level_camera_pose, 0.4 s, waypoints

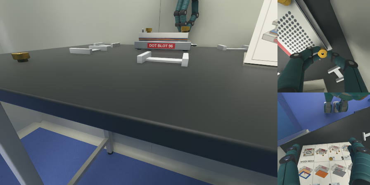R 289 -206 -15, 0 100 0, -77 0 64, 126, tips 0 -75 146, 12 74 147, -12 74 147. L 175 -23 525, -1 100 -1, 80 1 60, 15, tips 0 16 145, 12 -17 147, -12 -16 146. Base. Head 40 25. Camera 51, 0 42 91, 100 0 0
R572449246500600500423500564126t500500500i500500500m500500500 L544494381499600499580501560015t500500500i500500500m500500500 B500500500 E500500

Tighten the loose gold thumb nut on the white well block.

L544494381500600500600500504014t500501500i500499500m500499500
